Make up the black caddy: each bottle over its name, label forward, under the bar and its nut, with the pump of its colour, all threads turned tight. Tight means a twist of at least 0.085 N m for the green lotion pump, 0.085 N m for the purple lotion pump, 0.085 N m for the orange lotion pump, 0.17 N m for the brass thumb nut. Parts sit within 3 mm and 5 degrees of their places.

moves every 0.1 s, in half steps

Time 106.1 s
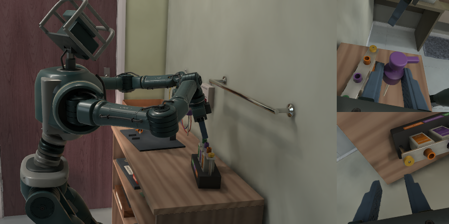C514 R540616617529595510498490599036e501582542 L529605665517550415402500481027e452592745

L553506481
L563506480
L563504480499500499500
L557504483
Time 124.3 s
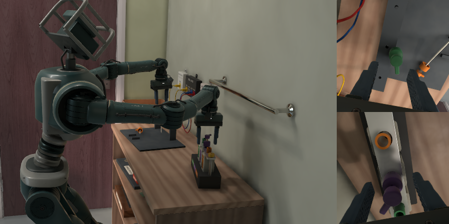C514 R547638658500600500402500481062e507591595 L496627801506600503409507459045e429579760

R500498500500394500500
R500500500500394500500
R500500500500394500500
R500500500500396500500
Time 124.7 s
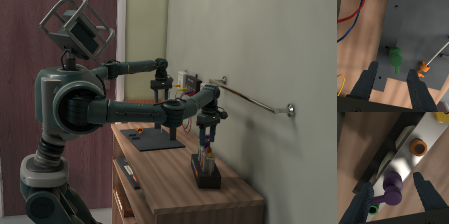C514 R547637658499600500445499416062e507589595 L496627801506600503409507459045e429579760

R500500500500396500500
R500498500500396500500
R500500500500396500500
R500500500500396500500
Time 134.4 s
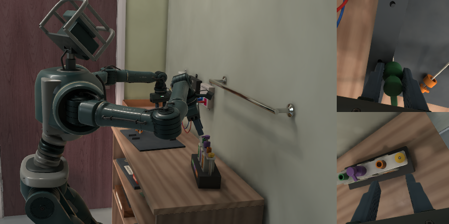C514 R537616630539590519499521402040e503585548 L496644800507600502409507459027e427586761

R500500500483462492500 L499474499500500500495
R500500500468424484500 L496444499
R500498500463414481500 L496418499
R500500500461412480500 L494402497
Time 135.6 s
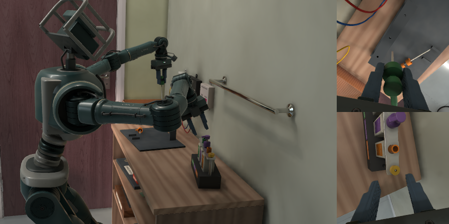C514 R537616630539590519585457532040e503578547 L495597797506600503431507428027e432567757

R500500500460412481500 L518482454500464500500
R500500500460410481500 L524494443499464501500
R500500500461410480500 L526504437497462500500
R500500500461410480500 L529508431499462499500
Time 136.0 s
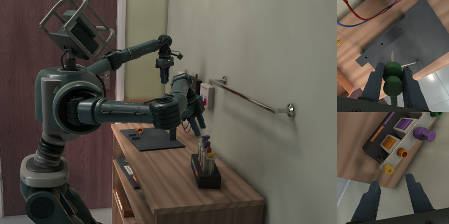C514 R537616630539590519537467587040e502577547 L500595786505600504453506412027e432567757

R500500500463412481500 L528506433499464499500e503498497
R500500500464418483500 L528506433499462499500
R501500499477448489500 L529506431496462499500
R500500500 L529508431497462500500
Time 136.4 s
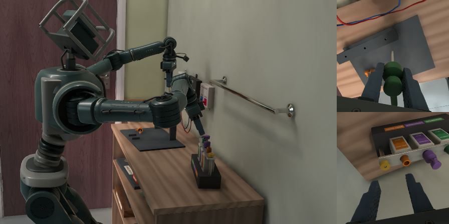C514 R537616630539590519481488597040e502576546 L506596771504600504480505402027e434567756

L528506433499462499500
L528506433499462499500
L528506433497462500500
L528508433497462500500
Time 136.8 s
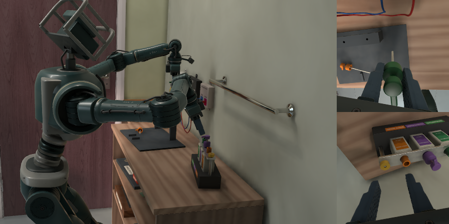C514 R537616630538590519480488597040e502576546 L512598756503600504509504400027e440567753

L528506433499462499500
L528506433499462499500
L528506433499462499500
L528508433499462499500
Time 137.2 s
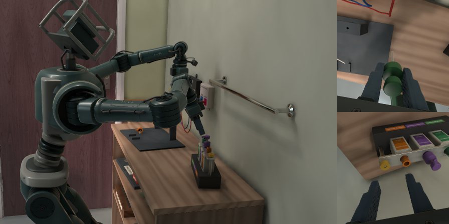C514 R537616630538590519480488597040e502576546 L519599741502600504536503407027e446567748

L529506431499462499500
L529506431497462500500
L528506433497462500500
L528506433499462499500
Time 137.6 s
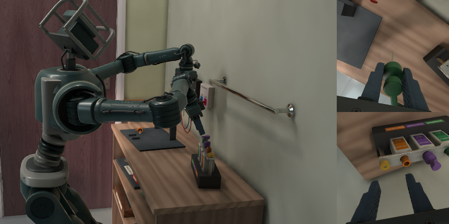C514 R537616630538590519481488597040e502576546 L525601726501600503561502421027e454566741

L529506434499462499500e531490461
Re499494499 L528506433500462500500
L528504433500462500500
L529506434499464499500
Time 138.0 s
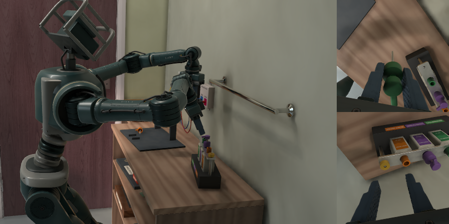C514 R537616630538590519480488597040e502575546 L531602711500600503581501442027e461565731

L529508434499464499500
L528506433499462499500
L529506431499462499500
L529506434499462499500
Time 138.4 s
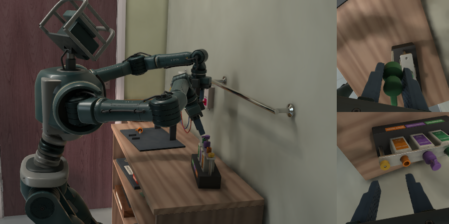C514 R537616630538590519481488597040e502575546 L538603697500600502594500467027e468565720

L528506433499462499500
L528506433499464499500
L527506440499468499500
L524506448499472499500
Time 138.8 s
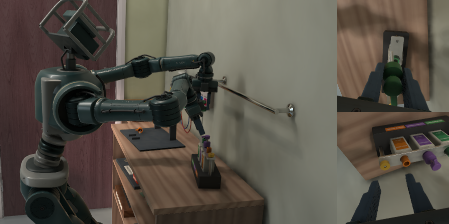C514 R537616630538590519481488597040e502575546 L544605682500600501600500494027e474566704

L519504460500476500500
L512502473500484500500
L507500484500492500500
hold
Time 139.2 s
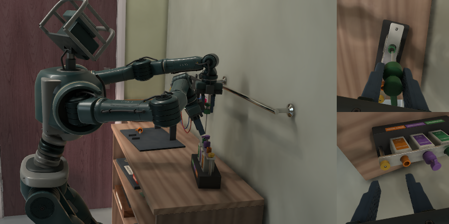C514 R537616630538590519481488597040e502575546 L547605676500600501600500507027e475566693

hold
hold
L499514499499500499500
L494530497
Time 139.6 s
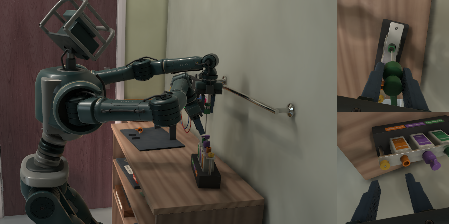C514 R537616630538590519480488597040e502575546 L547606675501600500600499507027e475567695

L496546499499500499500
L499556499
L500562500
L500562500
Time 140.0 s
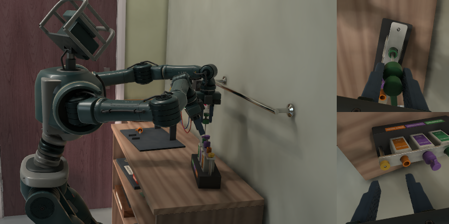C514 R537616630538590519481488597040e502575546 L546618675501600500600499507027e476572701

L500554500
L499546499
L499536499
L500526500
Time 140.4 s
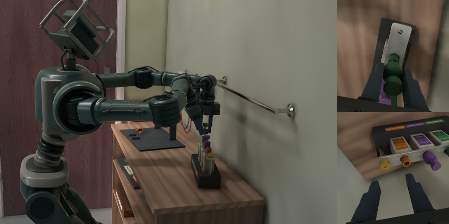C514 R537616630538590519481488597040e502575546 L546628675501600500600499507027e476577703

L500514500
hold
hold
L500500500
L501508501
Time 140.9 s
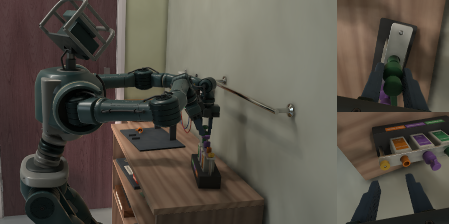C514 R537616630538590519481488597040e502575546 L546630675501600500600499507027e476578703

L503516503501500501500
L501516501
L500510500
L500508500
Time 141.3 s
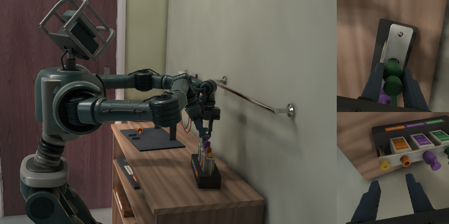C514 R537616630538590519481488597040e502575546 L547633676501600501600499507027e476580703

L500508500
L499510499
L499512499
hold
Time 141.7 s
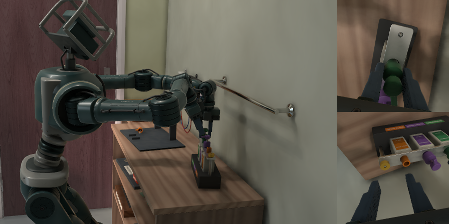C514 R537616630538590519480488597040e502575546 L547634676501600501600499507027e476580703

L500514500
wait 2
L499502499
L499494499
L500490500
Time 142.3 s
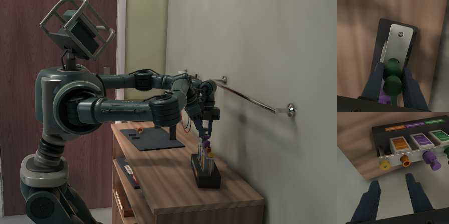C514 R537616630538590519481488597040e502575546 L547633676501600501600499507027e476580703

hold
hold
hold
hold
L501504499500498500500
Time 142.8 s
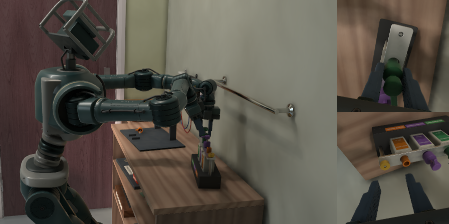C514 R537616630538590519481488597040e502575546 L546633675501600501600499507027e476579703

L501508499501498499500
L500510500
L500508500
L500510500
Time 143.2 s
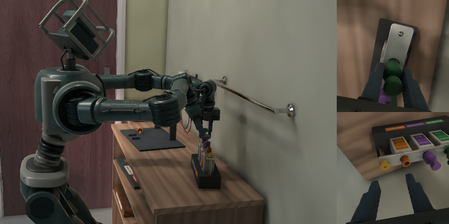C514 R537616630538590519480488597040e502575546 L547634675501600501600498508027e476580703

L500514500
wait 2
L500504500
L500494500
hold
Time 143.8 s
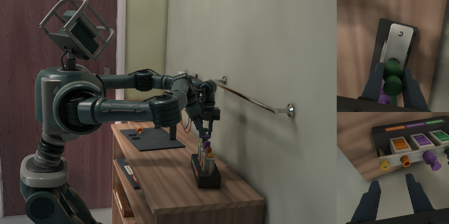C514 R537616630538590519481488597040e502575546 L547633675501600501600499508027e476580703

L500494500
hold
hold
hold
L499502501
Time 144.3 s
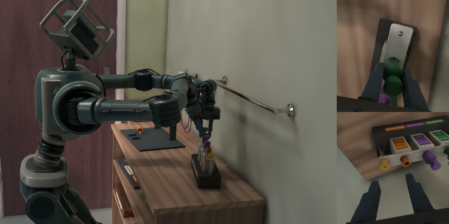C514 R537616630538590519481488597040e502575546 L547633675501600501600499508027e476579703

L499506501499502501500
L499508501
L499508499
L500510500
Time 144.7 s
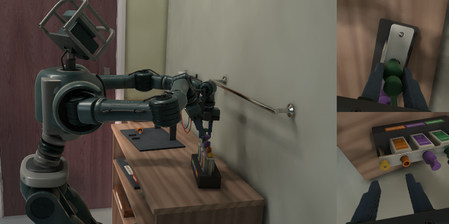C514 R537616630538590519481488597040e502575546 L546634675501600501600499507027e476580703

L500510500
hold
hold
hold
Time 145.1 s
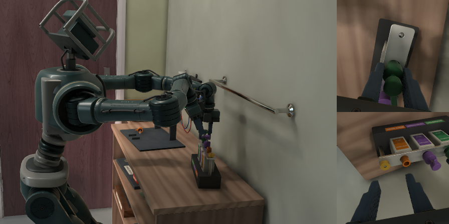C514 R537616630538590519481488597040e502575546 L546635675501600501600499507027e476581703

L500500500500542500500
L500500500500584500500
L499500501501600501500
L500500500501602501500
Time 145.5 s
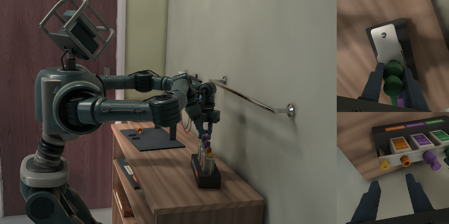C514 R537616630538590519481488597040e502575546 L547635675501600501586499450027e476581703

L500500500501602501500
L497500500501600501500
L497500500501602501500
L499500501501600501500
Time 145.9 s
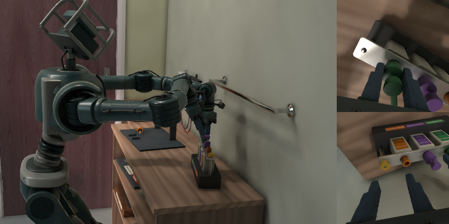C514 R537616630538590519481488597040e502575546 L547635675501600501528500404027e476581704

L499500501501600501500
L499500501501602501500
L499500501501600501500
L499500501501602501500
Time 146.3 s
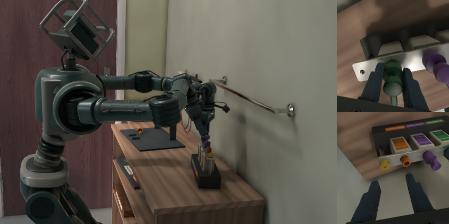C514 R537616630538590519481488597040e502575546 L546636675501600500454501411027e476582704

L499500501501602501500
L499500501501602501500
L499500501501602501500
L500500500501602501500
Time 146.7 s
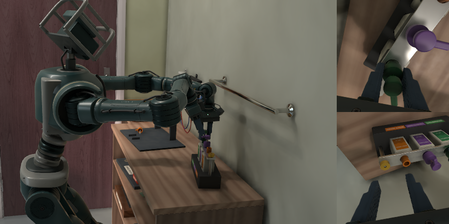C514 R537616630538590519481488597040e502575546 L546636675501600500405500468027e476582703

L500500500503600500500
L500500500503602500500
L500500500501602501500
L501500501501600501500
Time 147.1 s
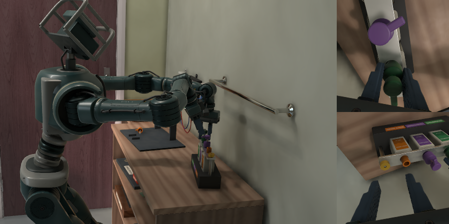C514 R537616630538590519481488597040e502575546 L546636675500600501410500543027e476582703

L500500500500602500500
L500500500500600500500
L500500500503600500500
L500500500503602500500
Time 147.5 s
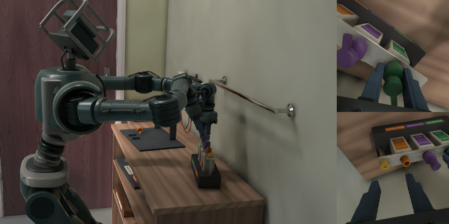C514 R537616630538590519481488597040e502575546 L546636675501600501464499593027e476582703

L500500500501602501500
L501500501500594500500
L500500500500558500500
L500500500500520500500
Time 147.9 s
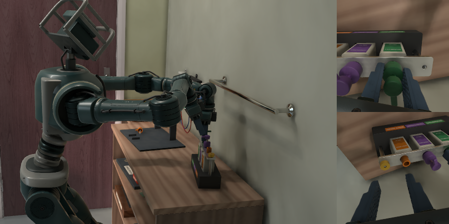C514 R537616630538590519481488597040e502575546 L546636676501600501518499598027e476583703

hold
hold
L500498500500500500535
L500498500500494500500
L500496500500468500500
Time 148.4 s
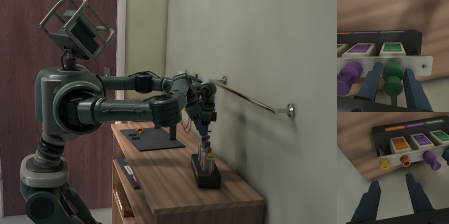C514 R537616630538590519481488597040e502575546 L546636676501600501517499599038e476582703

L500496500500438500500
L500496500500414500500
L500496500499398499500
L500498500500394497500
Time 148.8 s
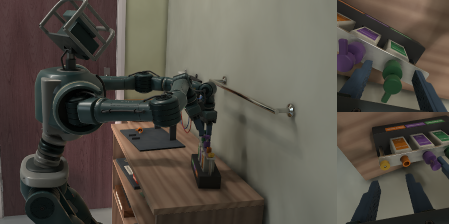C514 R537616630538590519481488597040e502575546 L546635675500600501458500591062e476582703

L500498500500392500500
L500500500500392500500
L500500500499392499500
L500500500499392499500
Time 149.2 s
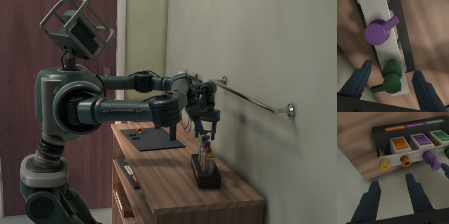C514 R537616630538590519481488597040e502575546 L546635675500600501405500531062e476582703

L500500500500394500500
L500500500500392500500
L500500500501390499500
L500500500500392497500
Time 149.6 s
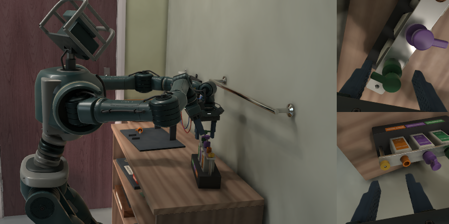C514 R537616630538590519481488597040e502575546 L546635676500600501412501452062e476582703

L500500500499392499500
L500500500499392499500
L500500500500394500500
L500500500500392500500
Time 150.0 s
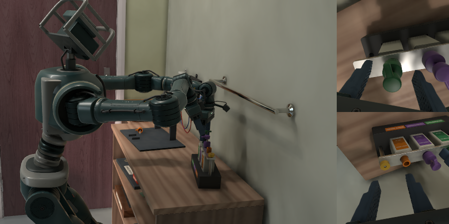C514 R537616630538590519481488597040e502575546 L546635675501600501475501403062e476581703

L500500500500394500481
L500500500500404500500
L500500500499420499461
L500504500499448499500
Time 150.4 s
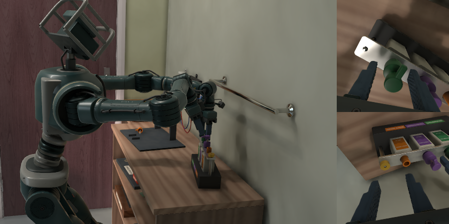C514 R537616630538590519481488597040e502575546 L546635675501600500545500411043e476581703

L500508500500476500500
L500508500501502501500
L500506500500524500500
L500506500500558500500
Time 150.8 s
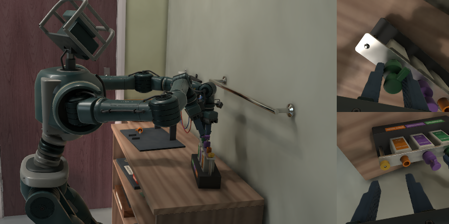C514 R537616630538590519480488597040e502575546 L546635675501600500547500412028e476582703

L500506500501588501500
L500506500501600501500
L500506500501602501500
L500506500501604501500
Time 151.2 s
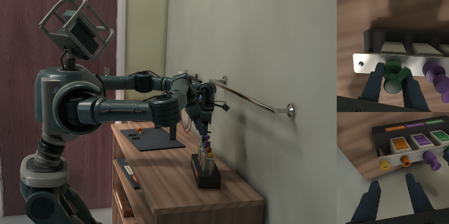C514 R537616630538590519480488597040e502575546 L546635675501600500480501402028e476582703

L500506500501604501500
L499506501501604501500
L499506501501604501500
L500506500501602501500
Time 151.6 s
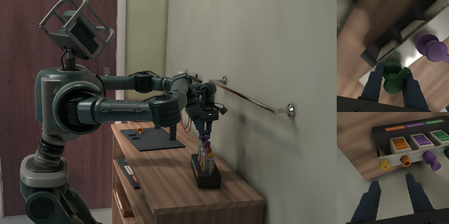C514 R537616630538590519481488597040e502575546 L546635675501600500418501443028e476582703

L500506500501604501500
L500506500501604501500
L499506501501604501500
L499506501501604501500
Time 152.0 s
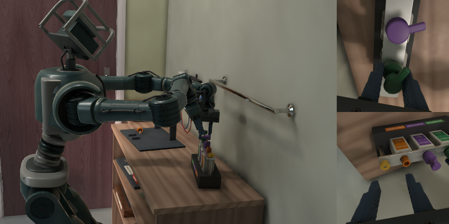C514 R537616630538590519481488597040e502575546 L546636675501600501401500515028e476582703

L500506500501604501500
L500506500501602501500
L500506500501604501500
L499506501501604501500
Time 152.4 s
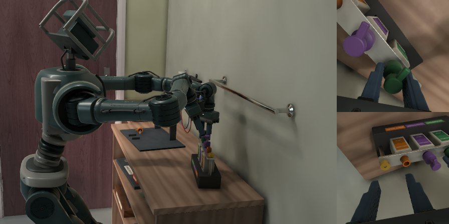C514 R537616630538590519481488597040e502575546 L546636675500600501440500580028e476582703

L500506500501604501500
L500506500501604501500
L500506500501596501500
L499506501500560500500
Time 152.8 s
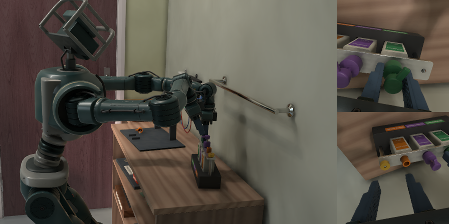C514 R537616630538590519481488597040e502575546 L546636675500600501509499600028e476583703

L499506501500524500500
hold
L499506499
L499506499501502501534
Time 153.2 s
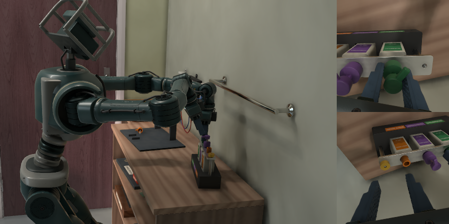C514 R537616630538590519481488597040e502575546 L546636676501600500519499598028e476583703

L500504500501500501500
L500500500501494499500
L500496500500468497500
L500496500500438500500
